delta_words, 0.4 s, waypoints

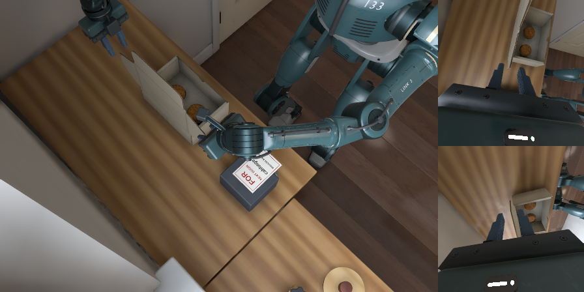R -267 1024 672, 14 98 -16, 72 1 70, 30. L -24 1030 427, -40 82 41, 71 -1 71, 30. Base. Camera 1239, 0 93 36, 100 0 0

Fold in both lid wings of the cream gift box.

R right 5 down 37 near 7 tipaway 0 L left 16 down 33 away 16 ccw 1 B500500500
